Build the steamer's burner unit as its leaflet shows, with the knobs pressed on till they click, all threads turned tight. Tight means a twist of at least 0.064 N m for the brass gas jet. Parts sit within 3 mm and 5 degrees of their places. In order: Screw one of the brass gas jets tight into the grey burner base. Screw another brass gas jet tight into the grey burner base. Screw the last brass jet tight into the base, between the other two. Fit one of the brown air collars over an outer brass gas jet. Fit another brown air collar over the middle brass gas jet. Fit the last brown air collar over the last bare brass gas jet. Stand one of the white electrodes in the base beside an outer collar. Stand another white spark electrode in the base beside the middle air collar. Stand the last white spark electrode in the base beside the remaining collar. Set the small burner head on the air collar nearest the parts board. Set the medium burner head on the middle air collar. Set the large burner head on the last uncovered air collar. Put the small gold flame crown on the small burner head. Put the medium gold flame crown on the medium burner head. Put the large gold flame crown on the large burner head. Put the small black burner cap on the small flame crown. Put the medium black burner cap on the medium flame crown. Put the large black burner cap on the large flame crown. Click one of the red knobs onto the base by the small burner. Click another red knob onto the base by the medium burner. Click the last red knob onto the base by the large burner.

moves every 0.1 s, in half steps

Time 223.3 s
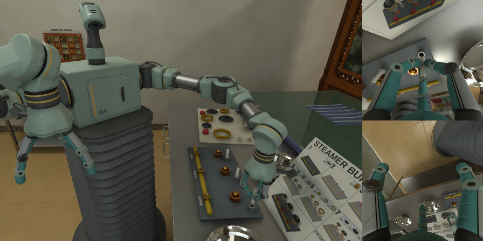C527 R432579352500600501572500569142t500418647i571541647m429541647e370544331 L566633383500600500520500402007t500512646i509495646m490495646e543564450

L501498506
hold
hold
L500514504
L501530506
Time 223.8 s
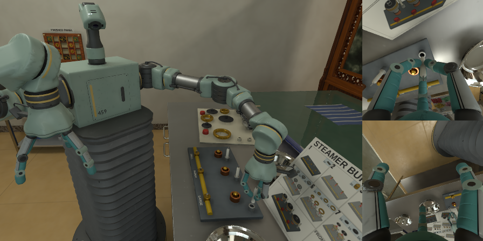C527 R432579352500600501572500569142t500418647i571541647m429541647e370544331 L566634384500600500520500402007t500512646i509495646m490495646e544564450

L498540505
L498540505
L497534504
L499530503
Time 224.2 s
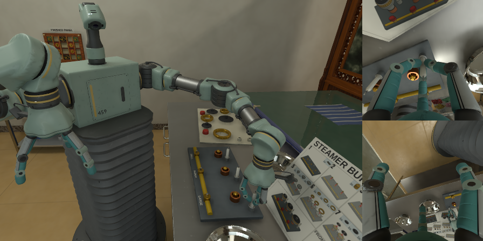C527 R432579352500600501572500569142t500418647i571541647m429541647e370544331 L566640384500600500520500402007t500512646i509495646m490495646e543568450

L499522503
hold
hold
hold
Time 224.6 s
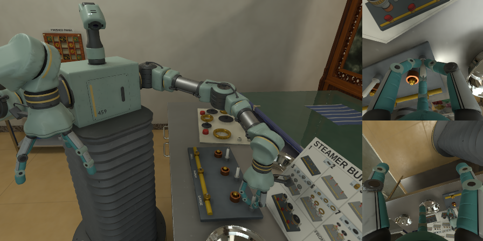C527 R432579352500600500572500569142t500418647i571541647m429541647e370544331 L566643384500600500520500402007t500512646i509494646m490495646e543570450

hold
Lt500496498i495503497m504503498
L499496503t500500501i499500500m501500500
Lt500502500i501499500m499499500
L499494503t500503500i502499500m498499500
Lt500504499i503498499m497498499
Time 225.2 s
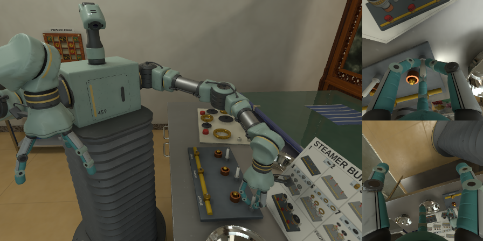C527 R432579352500600501572500569142t500418647i571541647m429541647e370544331 L567643384500600500520500402012t500515646i511493646m488494646e543570450

L497488504t500508500i508496500m492495500
L497466504t500516500i515492500m486491500
L500438509t500522501i521488501m480488501
L505410533500498500500t500525501i523487501m478487501
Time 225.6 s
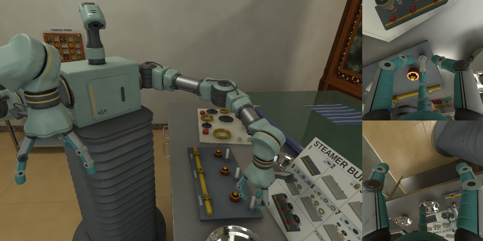C527 R432579352500600501572500569142t500418647i571541647m429541647e370544331 L566638384500600500520500402049t500534647i528484647m472484647e543567450

L514400567i517490500
L523416611500494500500t500509500
L530446645500494500500
L536474666501492502500
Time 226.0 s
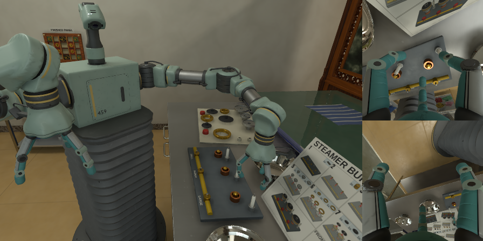C527 R432579352500600501572500569142t500418647i571541647m429541647e370544331 L570626400501600500523500403077t500547647i541477646m460477647e550558465

L539490676501492502500
L539496676501492502500
L537498677501492502500
L537500677500492500500
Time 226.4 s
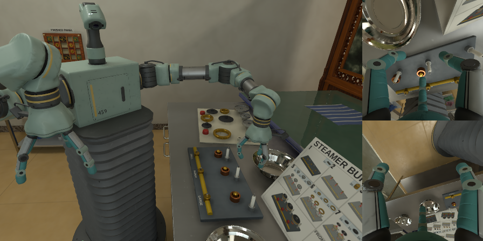C527 R433579352500600501572500569142t500418647i571541647m429541647e370544331 L577625427500600500527500404077t500547647i541476646m460477647e554557491

L538500679500492500500
L538500679500492500500
L537498677501492502500
L537500677503492501500
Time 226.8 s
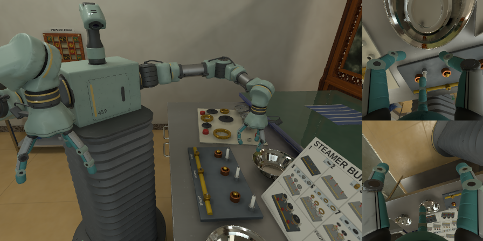C527 R433579353500600500572500569142t500418647i571541647m429541647e370544331 L583626455500600499531499405077t500547647i541476646m460477647e552558516

L537500677502492499500
L537500677502492499500
L536500675500492500500
L537500677500492500500
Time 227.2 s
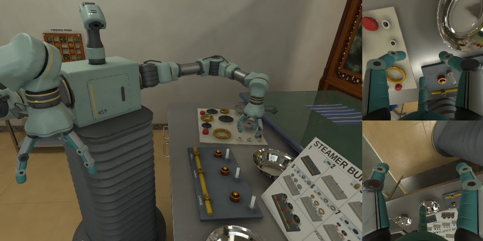C527 R433579353500600500572500569142t500418647i571541647m429541647e370544331 L590626482500600500535499406077t500547647i541476646m460477647e545560535

L537500677500492500500
L537500677502492499500
L536498675502492499500
L534498672502492499500
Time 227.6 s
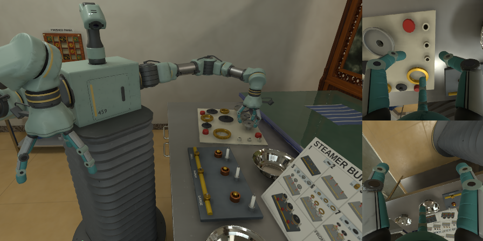C527 R433579353500600500572500569142t500418647i571541647m429541647e370544331 L596627510500600499539499408077t500547647i541476646m460477647e538563548

L533498664502492499500
L529498646
L524498626502494499500
L519498597
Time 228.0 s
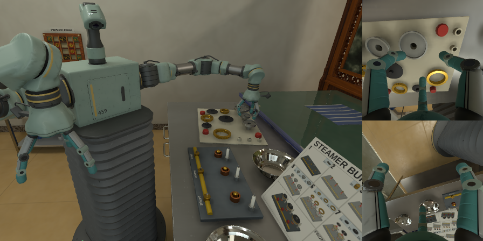C527 R433579353500600500572500569142t500418647i571541647m429541647e370544331 L601627532500600500542500409077t500547647i541476646m460477647e534564553

L513496571
L507496543500498500500
hold
hold
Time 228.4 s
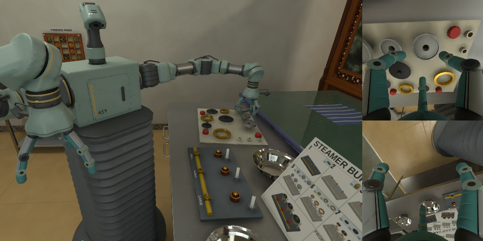C527 R433579353500600500572500569142t500418647i571541647m429541647e370545331 L603627539500600500543500410077t500547647i541476646m460477647e534564553

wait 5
L496496497
hold
hold
hold
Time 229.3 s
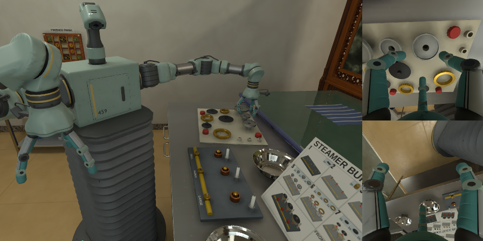C527 R433579353500600500572500569142t500418647i571541647m429541647e370544331 L603627539500600500543500410077t500547647i541476646m460477647e534564553

L496496500
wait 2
B498501499
B490507495
B479514489
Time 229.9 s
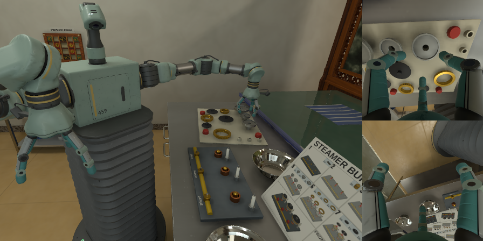C527 R431579354499600501573500568142t500418647i571541647m429541647e369544333 L603626539500600500543500410077t500547647i541476646m460477647e533565555

B468522483
B459529478
B452534475
B448536473
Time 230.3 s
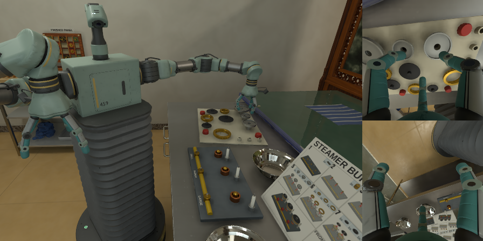C527 R420578376500600500577500563142t500418647i571541647m429541647e358544356 L604626550500600500537499407077t500547647i541476646m460477647e535565567

B448536472
B451535473
L499496494 B457531477
B465525481
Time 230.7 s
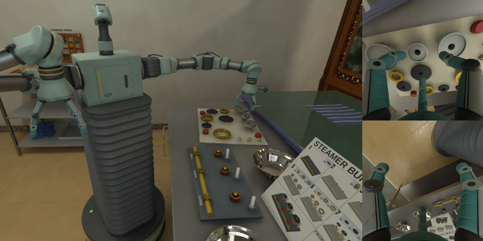C527 R411578400500600500582500558142t500418647i571541647m429541647e348545385 L607627560500600499530500405077t500547647i541476646m460477647e540564582

B475517486
B486509493
hold
hold
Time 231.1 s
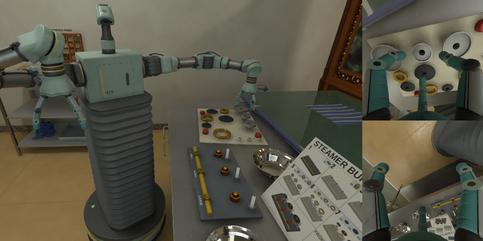C527 R409578407500600500583500556142t500418647i571541647m429541647e344545396 L608627562500600499528499404077t500547647i541476646m460477647e542564587

hold
hold
hold
hold
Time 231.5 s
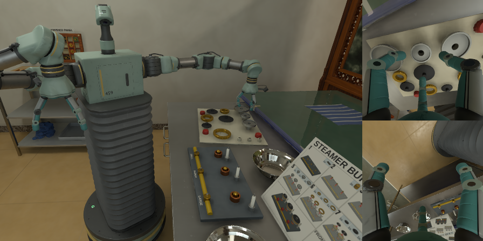C527 R409579406500600500583500556142t500418647i571541647m429541647e344544395 L608627562500600500528500404077t500547647i541476646m460477647e542564587

hold
hold
R496500497 L497498499
L496512502
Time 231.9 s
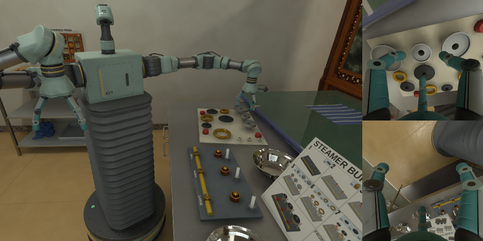C527 R409579406500600501583500556142t500418647i571541647m429541647e344545395 L608627562500600500528500404077t500547647i541476646m460477647e542564587

L495528504
L496534506
L497532504
L498520501
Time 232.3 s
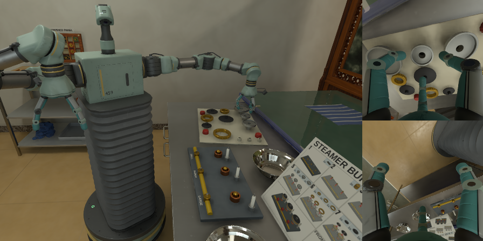C527 R409579406500600500583500556142t500418647i571541647m429541647e344544395 L608632562500600500528500404077t500547647i541476646m460477647e542565587

L498510501
hold
hold
hold
L496520502
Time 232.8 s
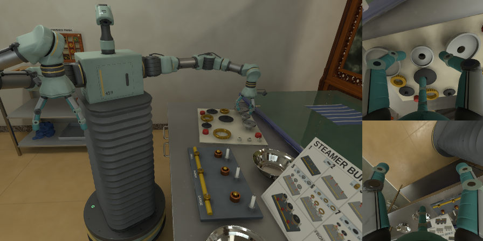C527 R409579406500600500583500556142t500418647i571541647m429541647e344544395 L608633562500600500528500404077t500547647i541476646m460477647e542565587

L496542502502500499500
L496556502
L496552502
L496534502
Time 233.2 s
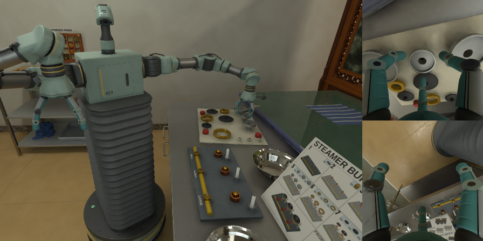C527 R409579406500600500583500556142t500418647i571541647m429541647e344544395 L608640562500600501528501404077t500547647i541476646m460477647e543566585

L496518502
hold
hold
hold
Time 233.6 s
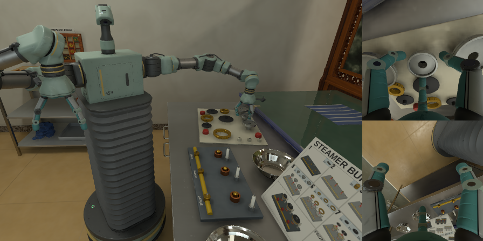C527 R409579406500600500583500556142t500418647i571541647m429541647e344544395 L608644563500600501528501404077t500547647i541476646m460477647e543566585

hold
Lt500495500i493504500m505503500
Li491505500
Lt500495499i495503500
Lt500495500i496502500m505503500
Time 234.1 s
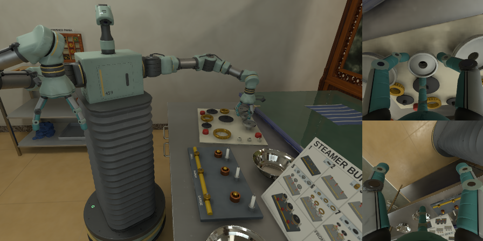C527 R409579406500600500583500556142t500418647i571541647m429541647e344544395 L608644563500600501528501404066t500542647i535480647m464479647e543566585

Lt500495500i501500500
Lt500499500i499501500m502501499
Lt500496499i493504499m506504498
Lt500492498i487507497m511507497
